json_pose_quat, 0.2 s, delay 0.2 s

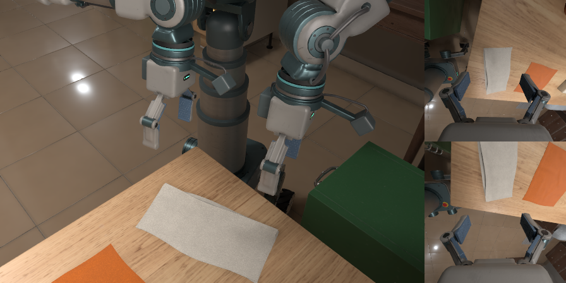R 439 115 920, 20 0 -98, 98 2 20, 96. L 438 315 922, 19 0 -98, 98 1 19, 96. Base. Camera 848 418 1364, -65 -35 -68, -48 88 0
{"right": {"position": [0.439, 0.115, 0.920], "rotation": [0.072, 0.697, 0.710, 0.069], "gripper": 0.096}, "left": {"position": [0.438, 0.315, 0.922], "rotation": [0.068, 0.700, 0.707, 0.069], "gripper": 0.096}, "base": [0.000, 0.000, 0.000]}

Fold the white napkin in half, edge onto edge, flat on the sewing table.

{"done": true}
